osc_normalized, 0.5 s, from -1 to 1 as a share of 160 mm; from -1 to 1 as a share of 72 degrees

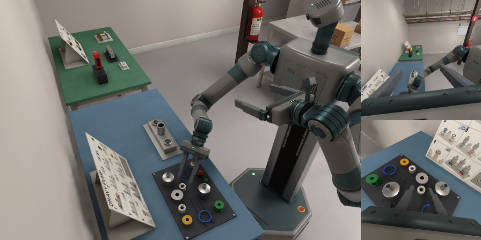R 672 -158 64, 61 20 -77, 32 -95 0, 46. L 547 38 577, -24 -92 -31, -97 22 9, 128. Base. Camera 1185 405 1076, -50 -57 -65, -75 66 -1

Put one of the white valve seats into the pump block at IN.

[0.018, 0.000, -0.001, 0.007, -0.009, -0.047, 0.28, 0.000, 0.002, 0.000, 0.000, 0.000, 0.000, -1.00, 0.000, 0.000, 0.000]
